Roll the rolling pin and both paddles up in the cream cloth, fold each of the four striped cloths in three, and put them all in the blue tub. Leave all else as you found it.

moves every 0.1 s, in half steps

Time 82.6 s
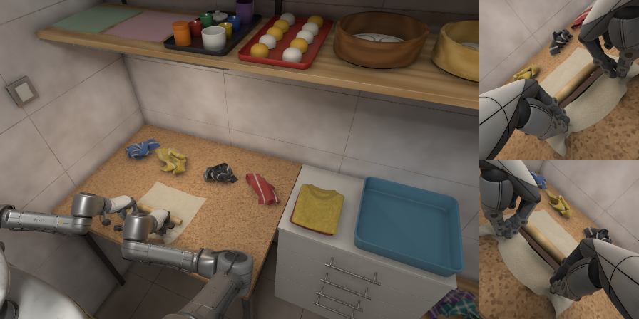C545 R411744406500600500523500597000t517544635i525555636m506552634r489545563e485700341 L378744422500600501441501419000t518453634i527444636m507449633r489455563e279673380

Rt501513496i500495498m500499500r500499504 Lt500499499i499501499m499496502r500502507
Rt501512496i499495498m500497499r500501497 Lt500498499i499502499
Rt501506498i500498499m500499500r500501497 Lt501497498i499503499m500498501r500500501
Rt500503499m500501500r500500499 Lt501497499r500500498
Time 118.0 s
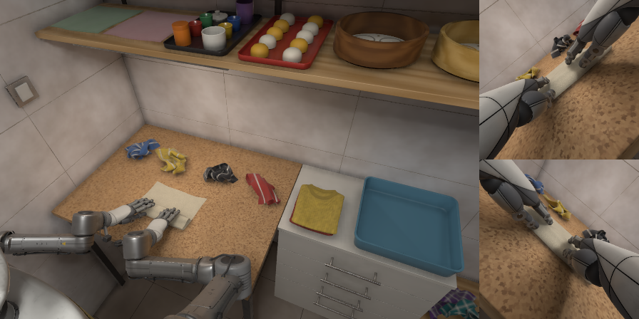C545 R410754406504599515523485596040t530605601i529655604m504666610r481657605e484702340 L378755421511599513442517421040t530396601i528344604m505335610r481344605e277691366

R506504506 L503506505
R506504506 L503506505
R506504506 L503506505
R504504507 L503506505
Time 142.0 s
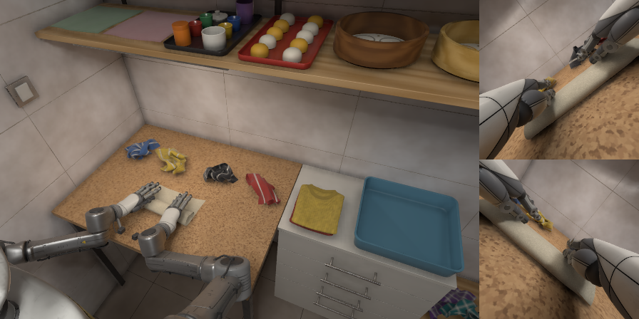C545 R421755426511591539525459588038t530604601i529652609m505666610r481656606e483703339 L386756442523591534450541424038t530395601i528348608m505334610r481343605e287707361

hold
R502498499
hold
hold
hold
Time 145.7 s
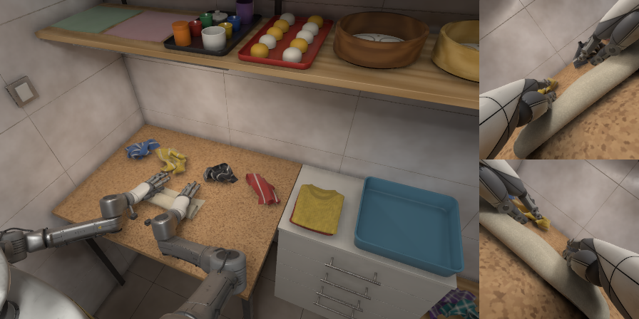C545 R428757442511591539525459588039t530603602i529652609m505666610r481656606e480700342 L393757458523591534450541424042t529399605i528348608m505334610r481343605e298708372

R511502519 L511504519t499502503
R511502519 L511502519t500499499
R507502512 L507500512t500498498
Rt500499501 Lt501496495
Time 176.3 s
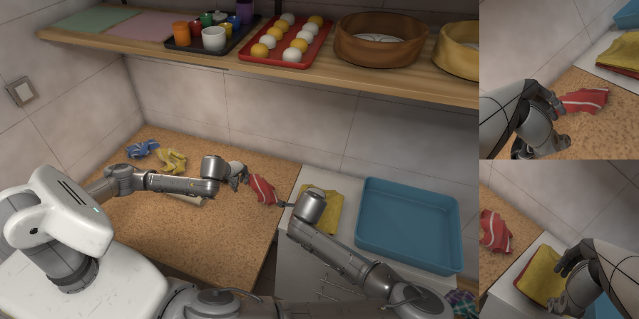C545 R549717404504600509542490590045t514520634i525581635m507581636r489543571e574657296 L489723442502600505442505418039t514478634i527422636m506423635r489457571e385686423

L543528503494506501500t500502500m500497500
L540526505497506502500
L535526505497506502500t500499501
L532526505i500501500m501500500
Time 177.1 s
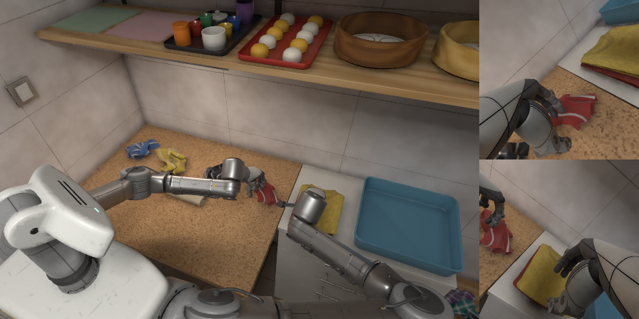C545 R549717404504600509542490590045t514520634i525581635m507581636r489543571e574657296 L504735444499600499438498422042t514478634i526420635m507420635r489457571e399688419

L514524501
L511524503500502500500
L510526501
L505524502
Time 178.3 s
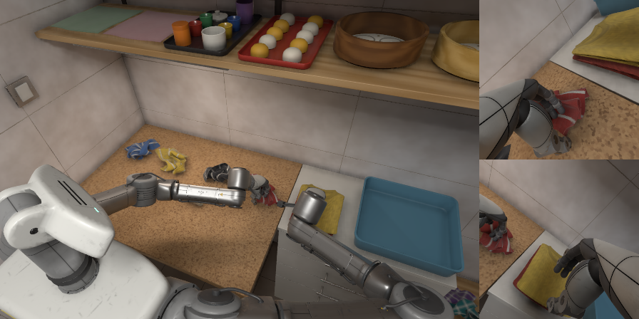C545 R549717404504600509542490590045t514520634i525581635m507581636r489543571e574657296 L508748445499600499437499423042t514478634i526421635m507420635r489457571e403691414

hold
Lm499501500
Li500499500
hold
L496502500
L496504500
hold
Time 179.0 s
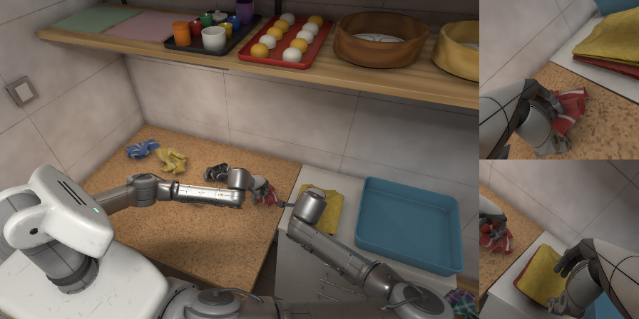C545 R549717404504600509542490590045t514520634i525581635m507581636r489543571e574657296 L508748445499600499437499423041t514478634i525421635m506421635r489457571e403692414

L497506499m501499500
hold
hold
Lm500499500
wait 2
Lt501496500i500502501m500503501
L498504501t501494500i500504501m500504501
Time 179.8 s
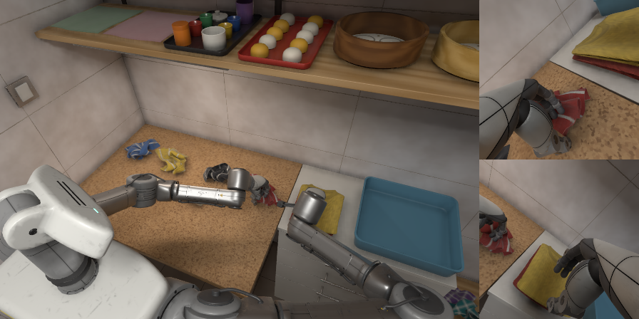C545 R549717404504600509542490590045t514520634i525581635m507581636r489543571e574657296 L508748445499600500437499422040t514478634i525421635m507421635r489457571e403692414

L500504504i500504500m500505500
L500506504t501495500i500506500m500506500
L499506503t501495500i500506500m500506500
L499504503t501495500m500505500
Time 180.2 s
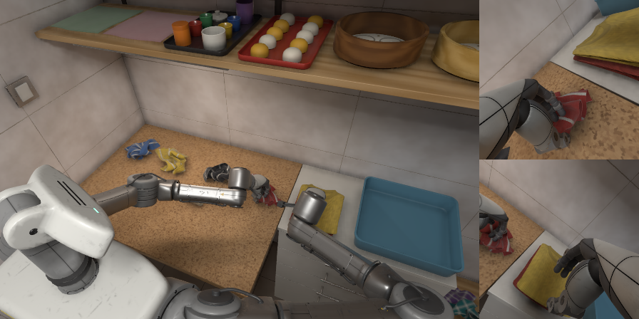C545 R549717404504600509542490590045t514520634i525581635m507581636r489543571e574657296 L509748446499600500437499422027t515471634i526427636m507428636r489457571e404691414

L499506503t501496500i500506500m500506500
L500506504t501496500i500506500m500506500
L499506503t501495500i500506500m500505500
L501506502t501495500i500506500m500506500
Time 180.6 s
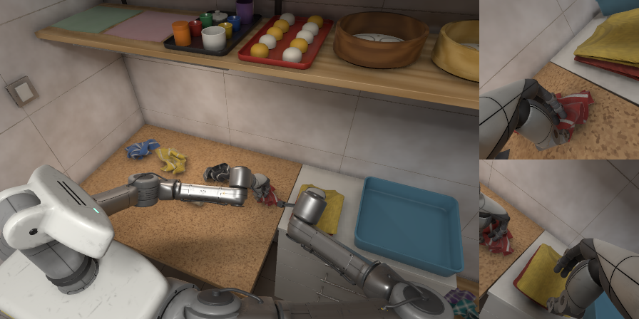C545 R549717404504600509542490590045t514520634i525581635m507581636r489543571e574657296 L510748447499600500437499422017t516466634i526432636m507435636r489457571e405691414

L501506502t501495500i500506500m500506500
L501506502t501495500i500507500m500506500
L501506502t501495500i500507500m500506500
L501506502t501495500i499502499m500506499
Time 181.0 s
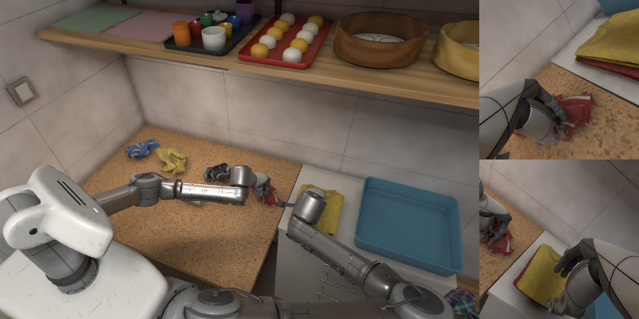C545 R549717404504600509541490590045t514520634i525581635m507581636r489543571e574657296 L510748448499600499437499422002t517460635i526440636m507442636r489457571e406690414

L500506500t501495500m500506499
L501506502500500500500t501495500m500505500
Lt501495500
Lt501493500
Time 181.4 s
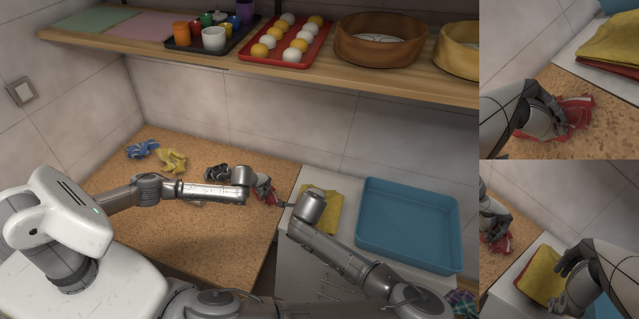C545 R549717404504600509542490590045t514520634i525581635m507581636r489543571e574657296 L511748449499600499437499422000t517457635i525441635m507448636r489457571e407690413

Lt501491497i500501500m499504498
Lt502484494i499505499m499507496r500500497
Lt503478491i499508498m499509495
Lt502480492m499509495r500500497
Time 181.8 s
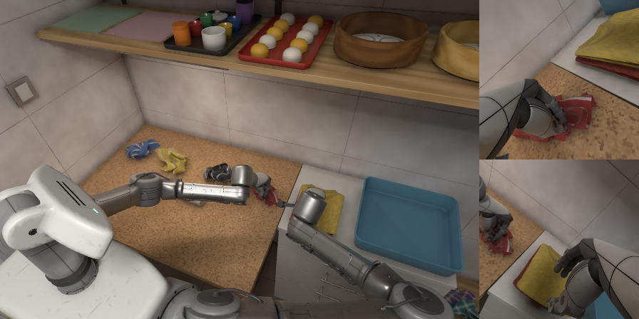C545 R549717404504600509542490590045t514520634i525581635m507581636r489543571e574657296 L511748449499600499437499422000t518453635i525444634m507449635r489457569e407690413

Lt502482493r500500497
Lt502482493r500500497
Lt502482493r500500497
L497498499t502482493r500499497
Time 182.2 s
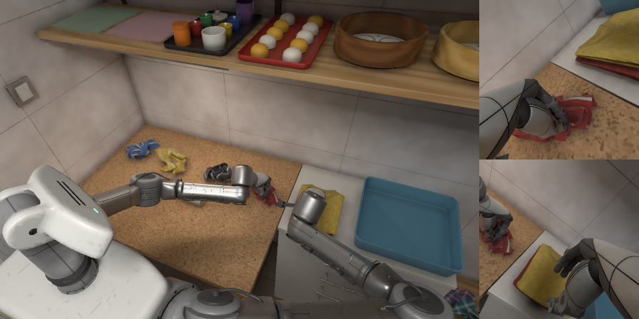C545 R549717404504600509542490590045t514520634i525581635m507581636r489543571e574657296 L511748449499600499437499422000t518453635i525444635m508450635r489457565e407690413

Lt502482493r500499497
L499496498t502482493r500499497
L499492498t502482493r500499498
L499486498t502482493
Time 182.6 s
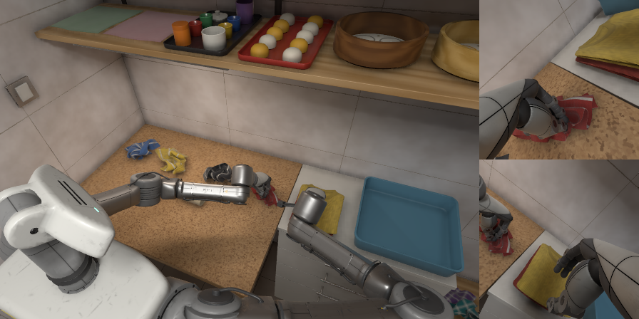C545 R549717404504600509542490590045t514520634i525581635m507581636r489543571e574657296 L511748449499600499437499422000t518452635i526443635m508450635r489455562e407690414

L497484499t502482493r500498499
L497484499t502482493
L497486499t502482493
L497484499t502482493
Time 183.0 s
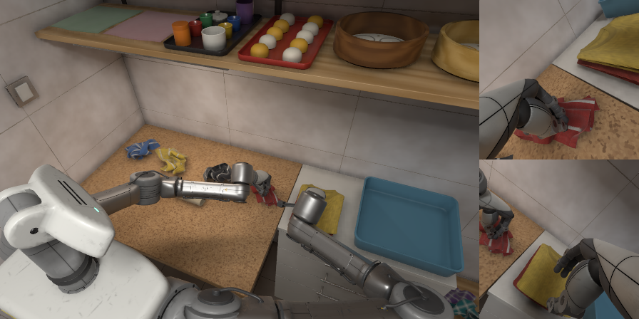C545 R549717404504600509542490590045t514520634i525581635m507581636r489543571e574656296 L511745449499600499437499422000t518452635i526443635m508450635r489453561e407689414

L496484498t502482493
L498486497t502482493
L499490498t502482493
Lt500500499i500499500m499496500r500501501
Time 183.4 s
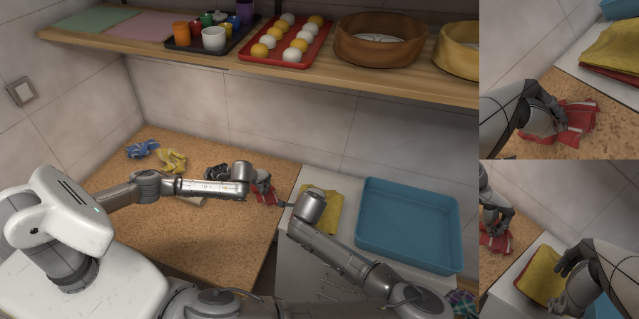C545 R549717404504600509542490590045t514520634i525581635m507581636r489543571e574656296 L511743449499600499437499422000t518452635i526443635m508450635r489453561e407688415

L497496499r500502505
Lr500502506
Lt500496499i499501500m500500499r500501505
Lt501497499m499500500r500500502
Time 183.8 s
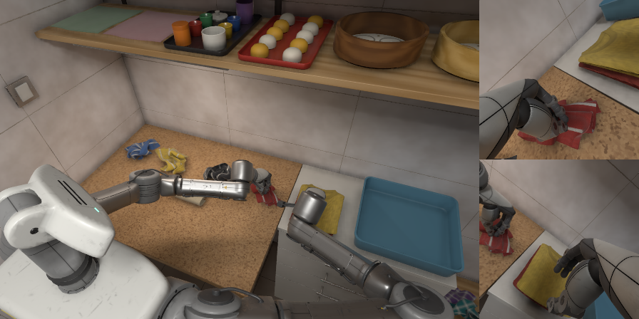C545 R549717404504600509542490590045t514520634i525581635m507581636r489543571e574657296 L511742449499600499437499422000t518453634i526441635m507447635r489456566e407688415

L496498498500498500500t500500499i500499500m500497501
L496498498500494500500t498512501i501490501m500486502r500501502
L495498496500492500500t496524501i501478501m500478502r500501504
L494496497502488499500t495528500i500478500m500477500r500501504
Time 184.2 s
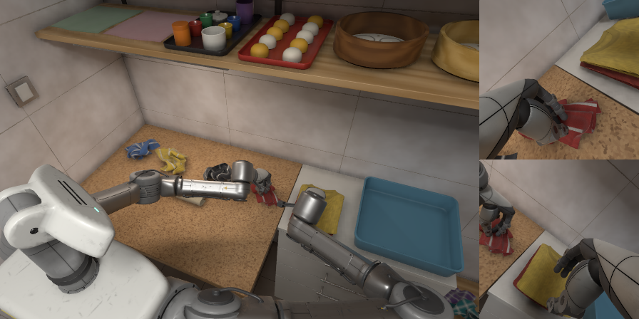C545 R549717404504600509542490590045t514520634i525581635m507581636r489543571e574657296 L511742449499600499440499420014t516463635i526431636m507434636r489457569e407688415

L491496496502486499500t497519499m500482499
L491496496502482499500
L493496495502482499500
L493496495502482499500
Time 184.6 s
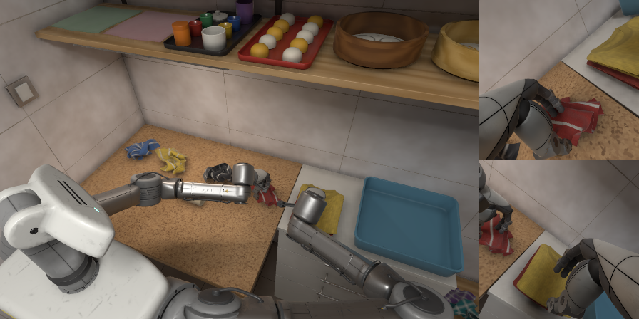C545 R549717404504600509542490590045t514520634i525581635m507581636r489543571e574657296 L510742448500600500450500414049t513482634i526417636m507416635r489457571e408690413

L493496495502482499500
L491496496500482500500
L491496496500482500500
L491498496502482499500e512500493
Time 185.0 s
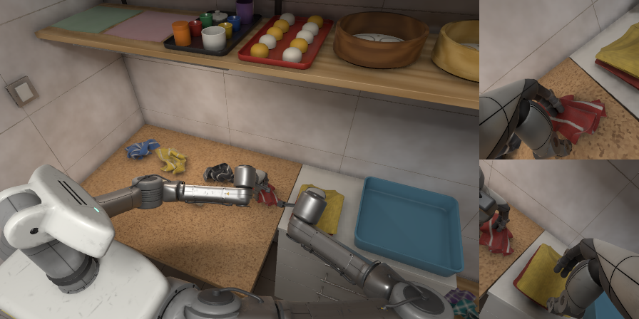C545 R549717404504600509542490590045t514520634i525581635m507581636r489543571e574657296 L509742448500600501461501408050t513482634i526417636m507416635r489457571e409692411

L493498495502482499500
L494496497502484499500
L494496497500486500500
L494498497500490500500
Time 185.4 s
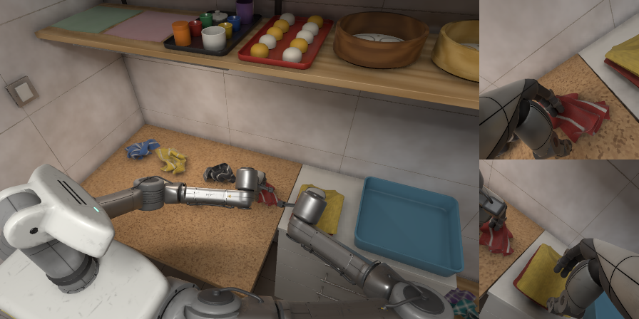C545 R549717404504600509542490590045t514520634i525581635m507581636r489543571e574656296 L508741447501600501472502404050t513482634i526417636m507416635r489457571e411692410

L495498496500494500500
hold
hold
hold
L497500499
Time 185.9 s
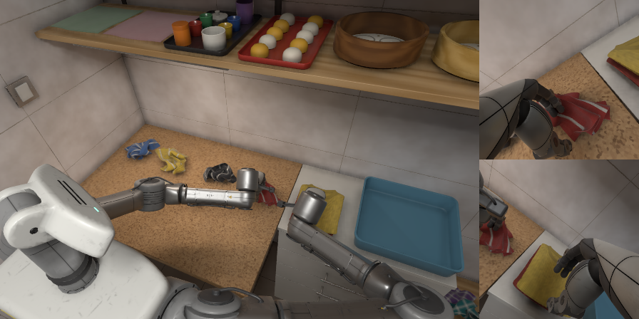C545 R549717404504600509542490590045t514520634i525581635m507581636r489543571e574656296 L507741447501600501475502403050t513482634i526417636m507416635r489457571e411692410

L497504499
L497508499
L498512501
L498514501502498499500
